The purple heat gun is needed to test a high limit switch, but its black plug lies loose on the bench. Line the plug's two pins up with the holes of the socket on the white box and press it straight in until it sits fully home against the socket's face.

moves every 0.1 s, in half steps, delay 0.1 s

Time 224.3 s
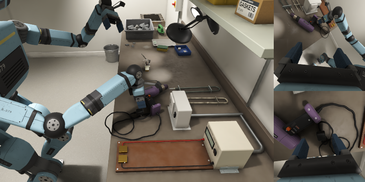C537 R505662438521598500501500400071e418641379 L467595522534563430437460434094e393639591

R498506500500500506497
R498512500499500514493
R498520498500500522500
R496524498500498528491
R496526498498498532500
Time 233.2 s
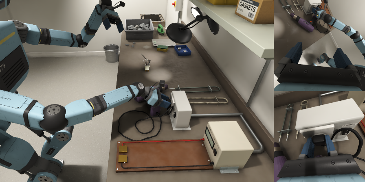C537 R539664439587550502502500400035e422627375 L467595522534563430437460434094e393639592

hold
hold
R498502500498500498500
R494502500
hold
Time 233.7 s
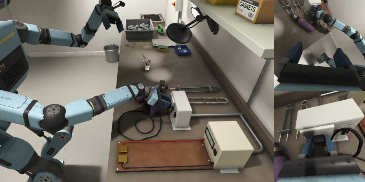C537 R539664439587549502502500400035e422627375 L467595522534563430437460434094e393639591

hold
R498498500500500500500
hold
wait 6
R500498500500500500517
hold
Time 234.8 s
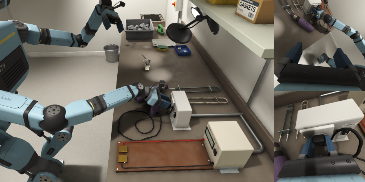C537 R539664439587549502502500400035e422627375 L467595522534563430437460434094e393639591

hold
hold
hold
R492500499
R482496499500500500503
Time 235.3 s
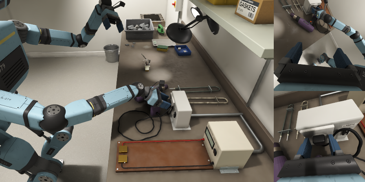C537 R539664439587549502502500400052e422627375 L467595522534563430437460434094e393639591

R472486498
R462474497500500500505
R450460498
R442448500500500500504
R438442498
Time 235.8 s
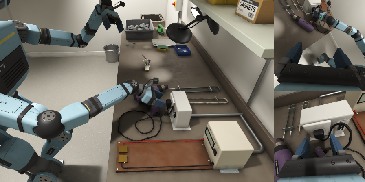C537 R529659439587549502502500400060e420626366 L467595522534563430437460434094e393639592

R438440498
R448448498e496474466
R464464499
R480480501
R494494500498500502503
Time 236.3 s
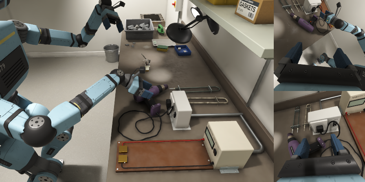C537 R515644438587549502502500400064e418621354 L467595522534563430437460434094e393639591

R500500500
R500500500500500500500
hold
hold
hold
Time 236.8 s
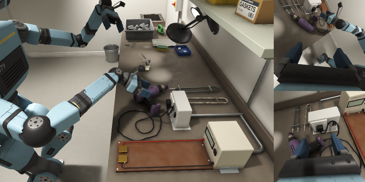C537 R514643438587549502502500400067e418621354 L467595522534563430437460434094e393639592

hold
hold
hold
hold
hold
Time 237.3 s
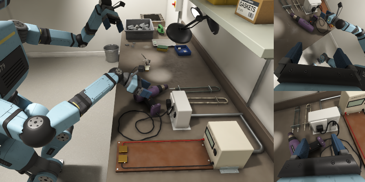C537 R514643438587549502502500400067e418621354 L467595522534563430437460434094e393639592

done
